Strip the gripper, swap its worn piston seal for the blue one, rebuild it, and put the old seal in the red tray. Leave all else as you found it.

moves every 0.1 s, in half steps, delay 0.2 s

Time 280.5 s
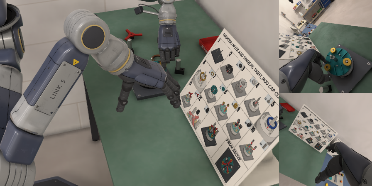C540 R503635406500600500596500528096t515488623i521606624m504606625r487607622l472604602e436635358 L520695531500600500499500600027t515483624i515424625m506457573r490460565l478461559e448632568

L504496476494496499500
L518494478499492498500
L520496473500490500500t499498500
L513498469500488500500t498494500
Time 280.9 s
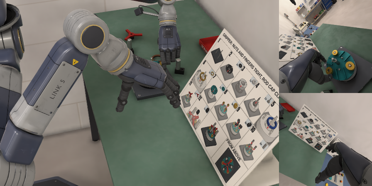C540 R503634406500600500596500528096t515488623i521606624m504606625r487607622l472604602e436635358 L520695527500600497498503600030t516485624i515424625m506456574r490460566l479461560e449633567

L503498459499488498500t499491499e502500499
L490498454499488498500t502489499
L465498470500488500500t505490499
L447498495500488500500t503497500
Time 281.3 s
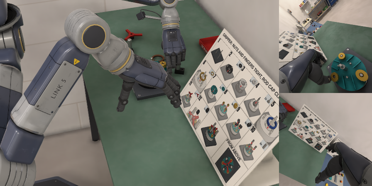C540 R504635406500600500596500528096t515488623i521606624m504606625r487607622l472604602e436635358 L524695520501600497489503599030t511485624i515424625m506456574r490460566l479461560e450633565

L462498529499488498500t501502501
L488498551497488500500
L514500548498488501500
L528500531501490502500e512488493
